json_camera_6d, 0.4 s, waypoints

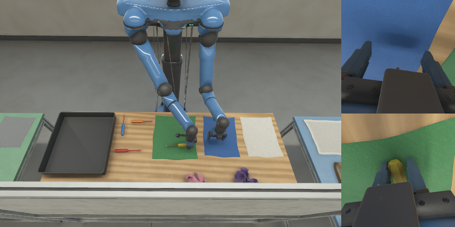R 132 232 1353, -1 54 84, -1 84 -54, 33. L 322 179 1336, -1 54 84, -100 -1 -1, 94. Base. Camera 1278, 1 -54 -84
{"right": {"position": [0.132, 0.232, 1.353], "rotation": [1.000, 0.011, 0.000, -0.010, 0.841, -0.541], "gripper": 0.033}, "left": {"position": [0.322, 0.179, 1.336], "rotation": [-0.002, 0.843, -0.538, -1.000, -0.006, -0.006], "gripper": 0.094}, "base": [0.000, 0.000, 0.000]}

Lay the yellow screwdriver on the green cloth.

{"right": {"position": [0.131, 0.230, 1.351], "rotation": [1.000, 0.012, 0.000, -0.010, 0.841, -0.541], "gripper": 0.034}, "left": {"position": [0.322, 0.179, 1.336], "rotation": [-0.002, 0.843, -0.538, -1.000, -0.006, -0.006], "gripper": 0.094}, "base": [0.000, 0.000, 0.000]}
